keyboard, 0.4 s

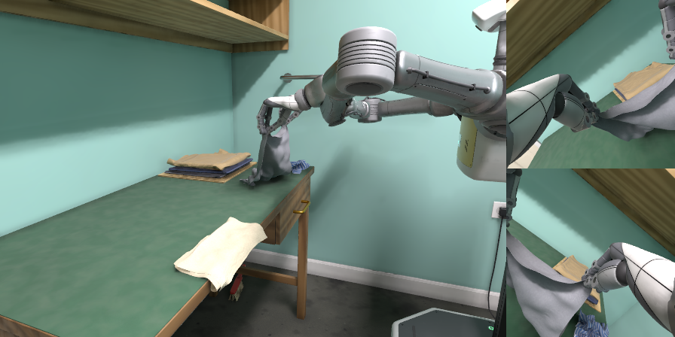R 119 146 1270, -45 88 15, -83 -48 28, 0, tips 18 50 135, 27 58 137, 7 55 136, -12 51 131. L 39 145 1072, -44 87 21, 79 48 -38, 0, tips 17 -43 133, 26 -54 136, 6 -48 134, -11 -51 131. Base. Camera 1171, 0 25 97, 100 1 0

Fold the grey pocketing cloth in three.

R> a19 r50 s7 k1 l3 L> a22 r50 s13 k1 l3
